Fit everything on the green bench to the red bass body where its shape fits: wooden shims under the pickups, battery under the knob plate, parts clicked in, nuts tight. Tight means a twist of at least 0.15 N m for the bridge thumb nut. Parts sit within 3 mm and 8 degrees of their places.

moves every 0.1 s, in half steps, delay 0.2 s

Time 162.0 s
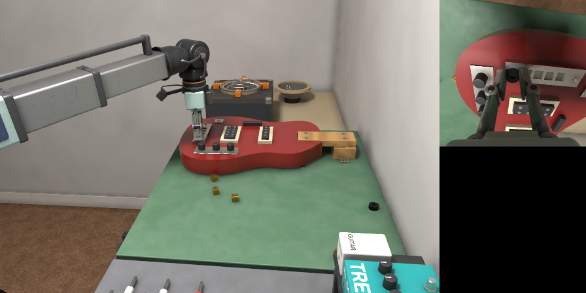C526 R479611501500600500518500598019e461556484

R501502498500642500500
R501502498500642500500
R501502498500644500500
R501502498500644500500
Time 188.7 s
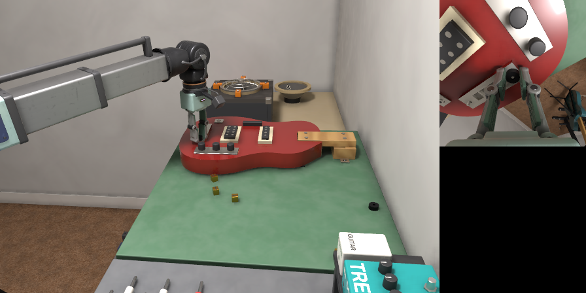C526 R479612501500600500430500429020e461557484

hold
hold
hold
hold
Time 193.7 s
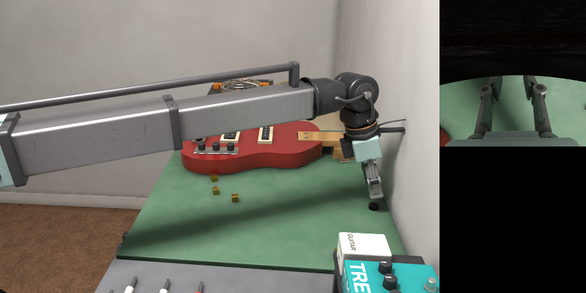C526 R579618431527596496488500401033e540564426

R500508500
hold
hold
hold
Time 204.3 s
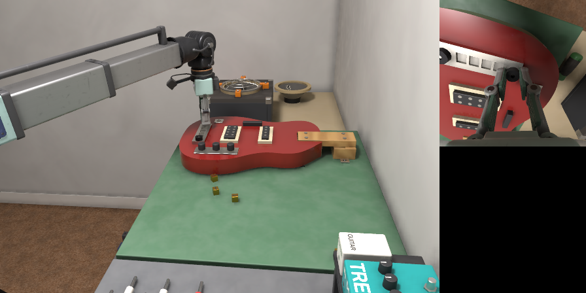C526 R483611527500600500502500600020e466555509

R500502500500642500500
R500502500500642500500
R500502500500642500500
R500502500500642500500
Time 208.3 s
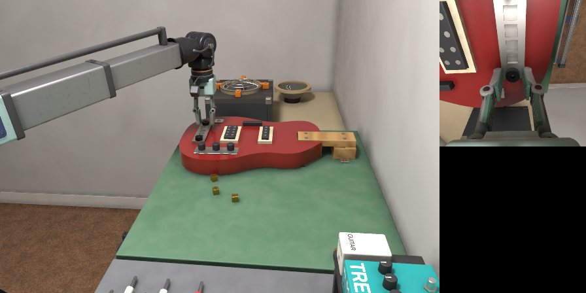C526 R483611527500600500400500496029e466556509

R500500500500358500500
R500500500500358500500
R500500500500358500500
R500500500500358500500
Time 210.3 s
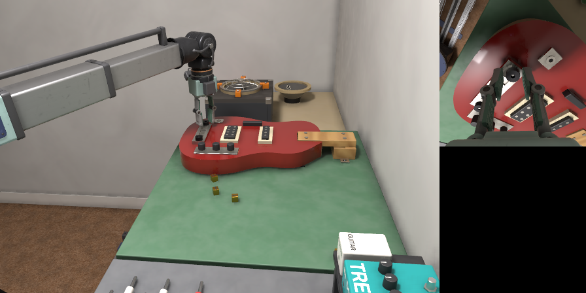C526 R483611527500600500571500570029e466556509

R500500500500358500500
R500500500500358500500
R500500500500358500500
R500500500500366500500
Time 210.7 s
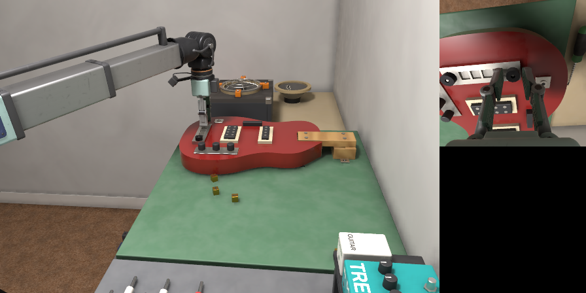C526 R483611527500600500501500600029e466556509

R500500500500402500500
R500500500500444500500
hold
R500500500500492500470
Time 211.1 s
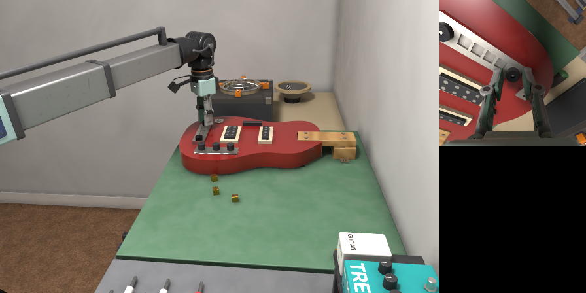C526 R483611527500600500445500583029e466556509

hold
hold
hold
R500500500500508500500
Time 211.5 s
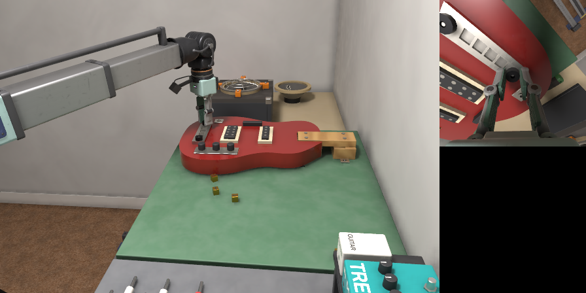C526 R483611527500600500442500581021e466556509

R500500500500544500500
R500500500500586500500
R500500500500618500500
R500500500500634500500
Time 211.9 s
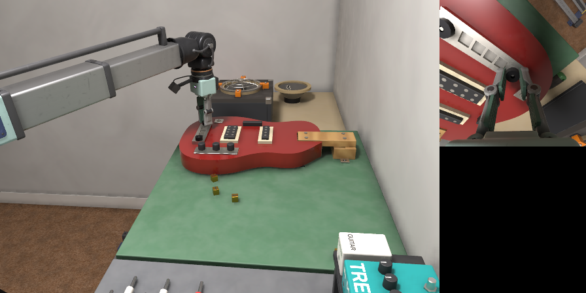C526 R483611527500600500458500591021e466556509

R500500500500638500500
R500500500500640500500
R500500500500642500500
R500500500500642500500
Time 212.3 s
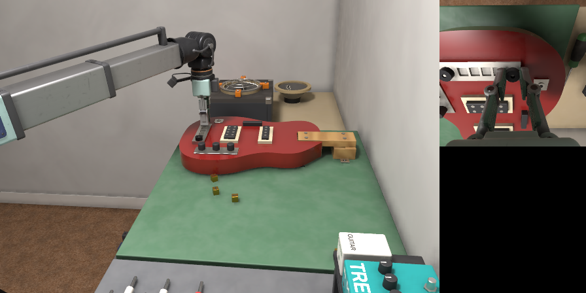C526 R483611527500600500530500595021e466556509

R500500500500642500500
R500500500500642500500
R500500500500642500500
R500500500500642500500
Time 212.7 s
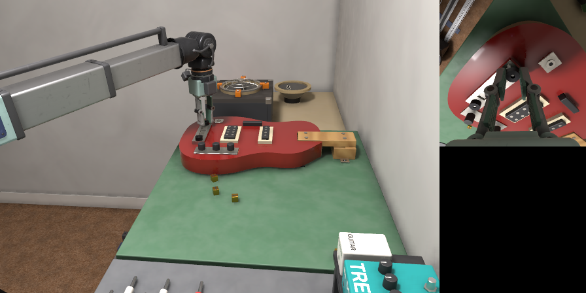C526 R483611527500600500588500547021e466556509

R500500500500642500500
R500500500500642500500
R500500500500642500500
R500500500500642500500
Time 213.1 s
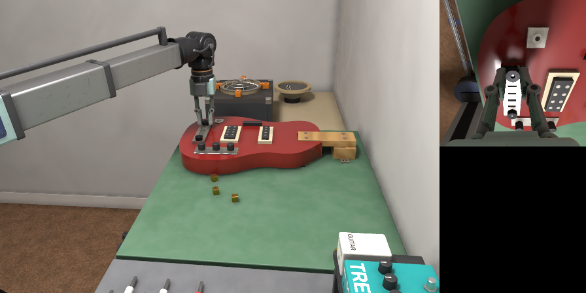C526 R483611527500600500596500471021e466556509

R500500500500642500500
R500500500500642500500
R500502500500642500500
R500502500500642500500
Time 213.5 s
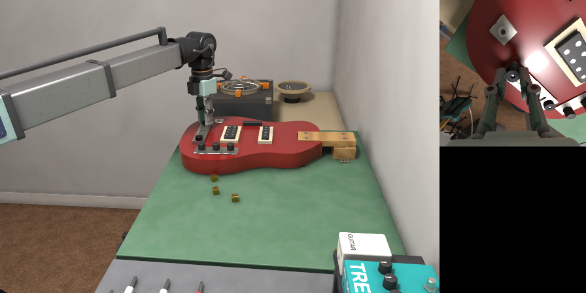C526 R483611527500600500548500412021e466556509

R500502500500642500500
R500502500500642500500
R500502500500642500500
R500502500500642500500
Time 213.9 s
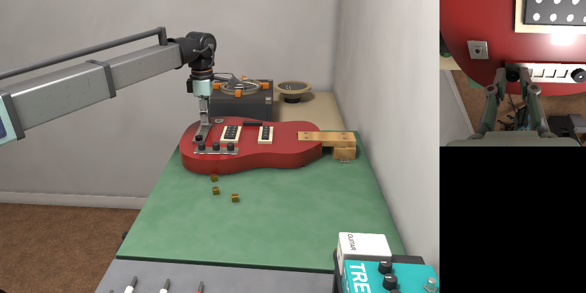C526 R483611527500600500473500404021e466556509

R500502500500642500500
R500502500500642500500
R500502500500642500500
R500502500500642500500
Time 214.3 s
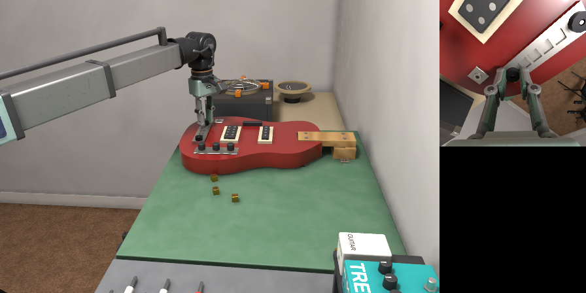C526 R483611527500600500413500450021e466556509

R500502500500642500500
R500502500500634500500
R500502500500598500500
R500502500499556502500
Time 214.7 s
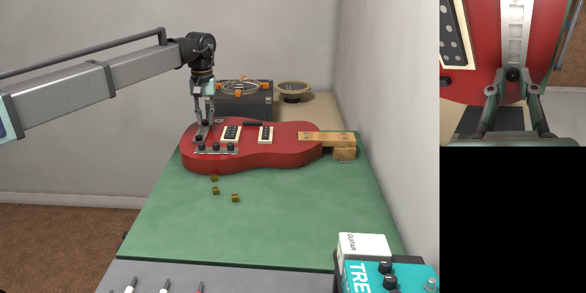C526 R483611527500600500403500525021e466556509

R500502500499524502500
hold
hold
hold
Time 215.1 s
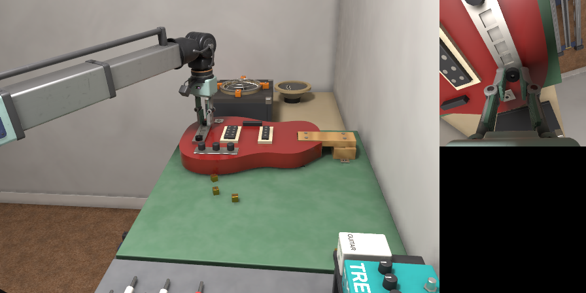C526 R483611527500600500412500548021e466556509

R500502500500500500510
R500502500500500500509
hold
hold
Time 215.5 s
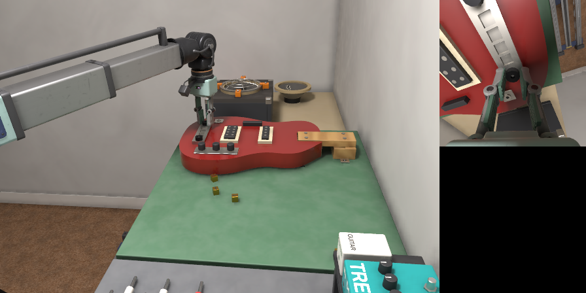C526 R483612527500600500412500548031e466556509

R500498500500492500500
R500498500500456500500
R500500500500414500500
R500500500500382500500
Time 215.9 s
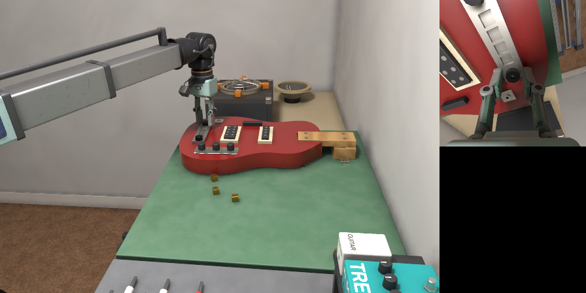C526 R483611527500600500410500543030e466556509

R500500500500366500500
R500500500500362500500
R500500500500360500500
R500500500500358500500
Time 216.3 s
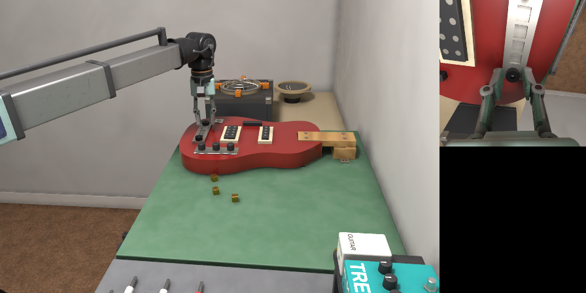C526 R483611527500600500403500477030e466556509

R500500500500358500500
R500500500499358502500
R500500500499358502500
R500500500500358500500
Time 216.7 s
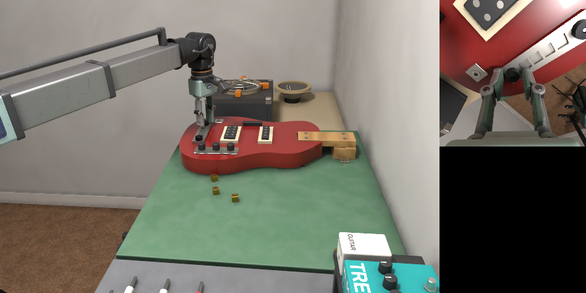C526 R483611527500600500446500416030e466556509

R500500500500358500500
R500500500500358500500
R500500500500358500500
R500500500500358500500
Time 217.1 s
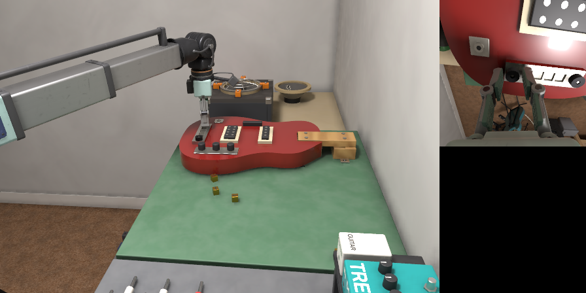C526 R483611527500600500521500402030e466556509

R500500500500358500500
R500500500500358500500
R500500500500358500500
R500500500500358500500
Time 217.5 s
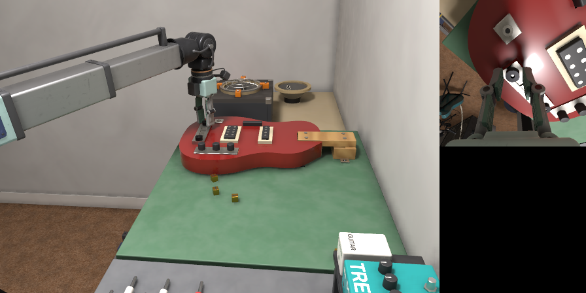C526 R483611527500600500584500445030e466556509

R500500500500358500500
R500500500500358500500
R500500500500358500500
R500500500500360500500
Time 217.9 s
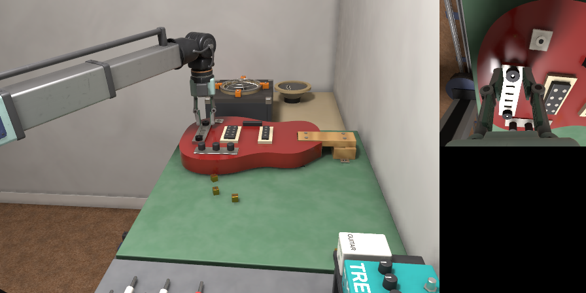C526 R483611527500600500598500520030e466556509

R500500500500360500500
R500500500500358500500
R500500500500358500500
R500500500500358500500
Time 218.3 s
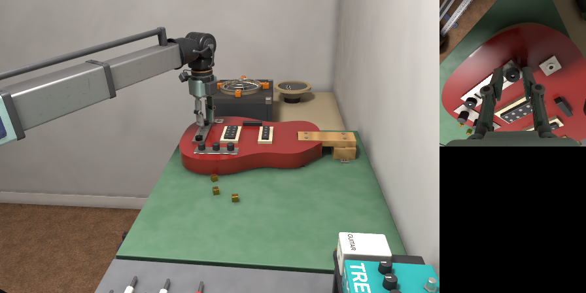C526 R483611527500600500556500583030e466556509

R500500500500358500500
R500500500500358500500
R500500500500366500500
R500500500500402500500
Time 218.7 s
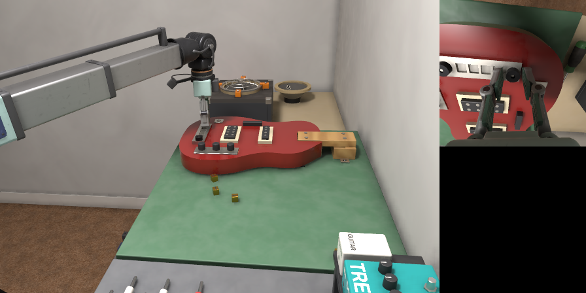C526 R483611527500600500482500598030e466556509

R500500500500444500500
R500500500500476500500
R500500500500492500470
hold
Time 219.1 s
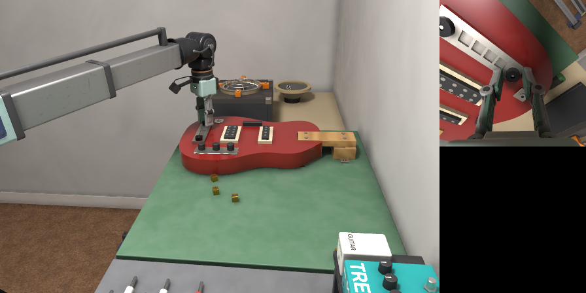C526 R483611527500600500443500582030e466556509

hold
hold
hold
hold
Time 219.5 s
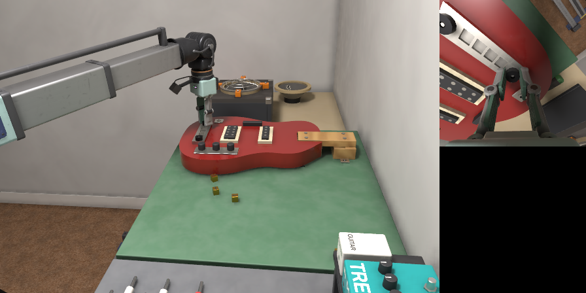C526 R483611527500600500442500581020e466556509

R500500500500508500500
R500500500500544500500
R500500500500584500500
R500500500500618500500
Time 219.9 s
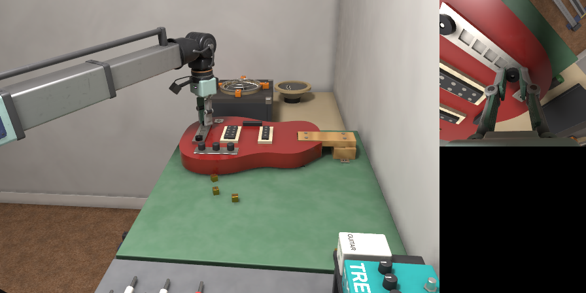C526 R483611527500600500447500585019e466556509

R500500500500632500500
R500500500500638500500
R500500500500642500500
R500500500500642500500
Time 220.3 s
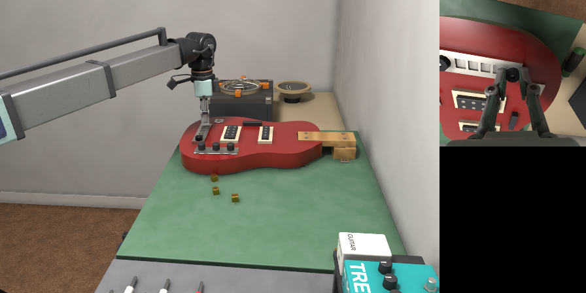C526 R483612527500600500511500599019e466556509

R500500500500642500500
R500500500500642500500
R500500500500642500500
R500500500500642500500
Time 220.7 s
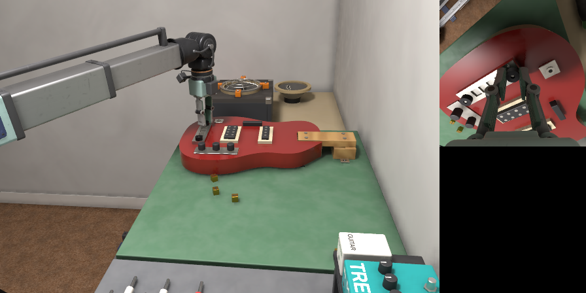C526 R483612527500600500578500563019e466556509

R500500500500642500500
R500500500500642500500
R500500500500642500500
R500500500500642500500
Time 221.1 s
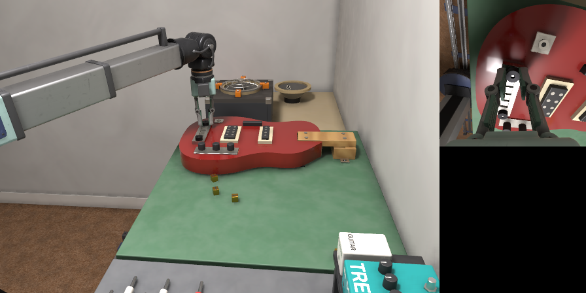C526 R483612527500600500600500491019e466556509

R500500500500642500500
R500500500500642500500
R500500500500642500500
R500502500500642500500
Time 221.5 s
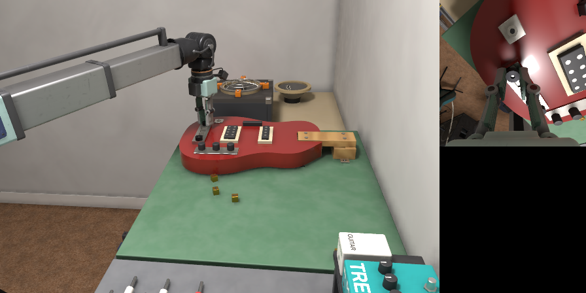C526 R483612527500600500564500423019e466556509

R500502500500642500500
R500502500500642500500
R500502500500642500500
R500502500500642500500
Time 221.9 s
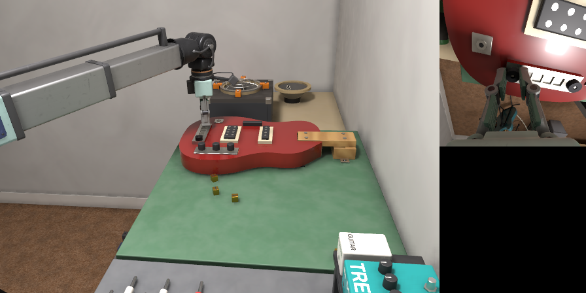C526 R483612527500600500492500400019e466556509

R500502500500642500500
R500502500500642500500
R500502500500642500500
R500502500500642500500
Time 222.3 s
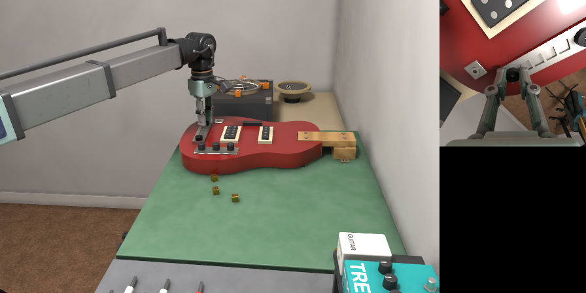C526 R483612527500600500418500442019e466556509

R500502500500642500500
R500502500500642500500
R500502500500634500500
R500502500500598500500
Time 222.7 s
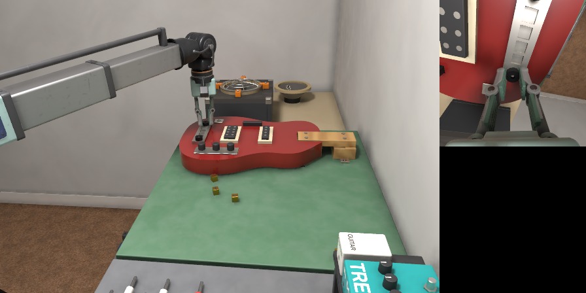C526 R483612527500600500400500506019e466556509

R500502500500558500500
hold
hold
hold
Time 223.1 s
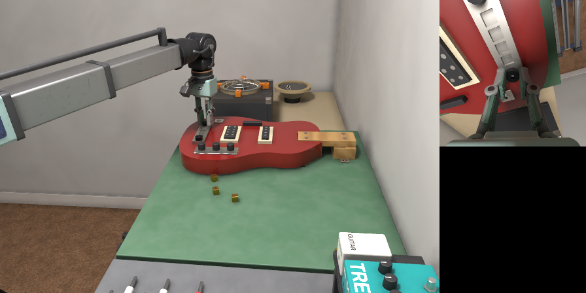C526 R483612527500600500412500547019e466556509

hold
R500502500500498500510
hold
hold
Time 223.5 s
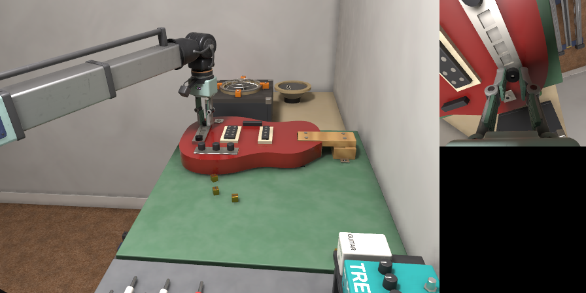C526 R483612527500600500413500549021e466556509

hold
R500498500500492500500
R500498500500458500500
R500500500500416500500
R500500500500382500500
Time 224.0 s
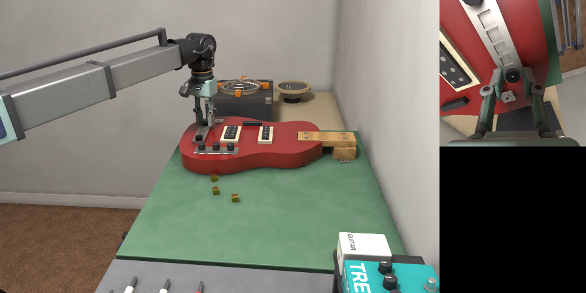C526 R483612527500600500411500546030e466556509

R500500500500366500500
R500500500500360500500
R500500500500358500500
R500500500500358500500
